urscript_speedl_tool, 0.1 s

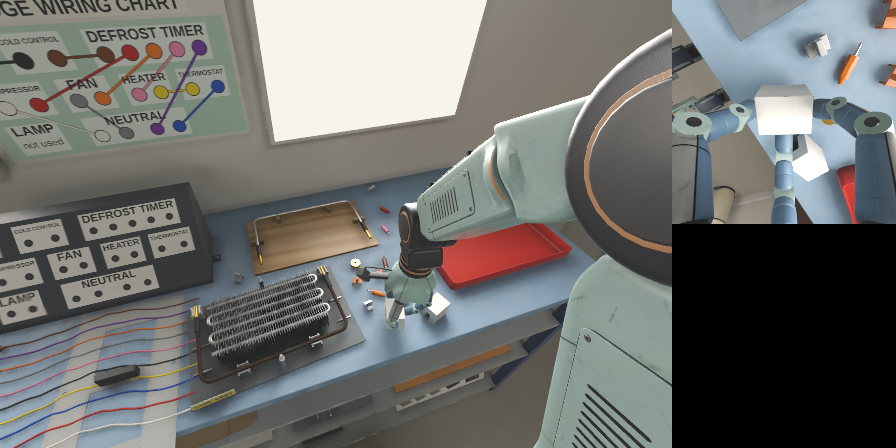R 140 570 334, -1 100 0, 56 0 83, 38, tips 0 -35 146, 31 17 146, -10 5 145. Base. Camera 633, 0 69 72, 100 0 0

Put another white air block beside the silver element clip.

speedl(in_tool([0.004, -0.007, 0.071, 0.00, 0.00, 0.00]), a=5)
rq_move(214)
set_thumb([0.000, 0.000, 0.000])
set_index([0.000, 0.000, 0.000])
set_middle([0.000, 0.000, 0.000])
set_base([0.000, 0.000, 0.00])
